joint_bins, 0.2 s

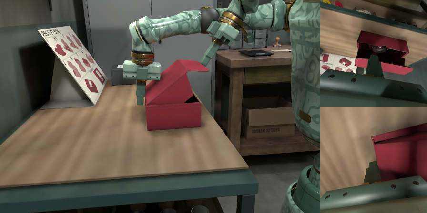R joints 101 9 -96 55 117 -98 -15, 646 -85 910, 12 -2 -99, -99 -1 -12, 0. L joints 140 -8 -110 106 112 -81 136, 442 -87 1023, 57 0 -82, 0 100 0, 0. Torso joints 264. Base. Camera 628 738 1163, -5 -95 -32, -100 7 -4

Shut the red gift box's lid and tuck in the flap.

128 128 128 129 128 128 128 0 122 125 122 128 119 132 131 0 128 128 128 128
